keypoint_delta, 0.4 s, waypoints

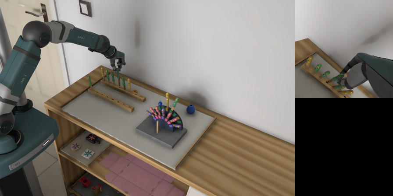R -152 932 1419, 0 100 0, 61 0 80, 1, tips 15 34 124, 16 56 125, 7 43 73. Base. Camera 1075, 0 62 79, 100 0 0

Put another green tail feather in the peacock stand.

R491433452502500502497500495t500501500i500498500m500500500 B500500500
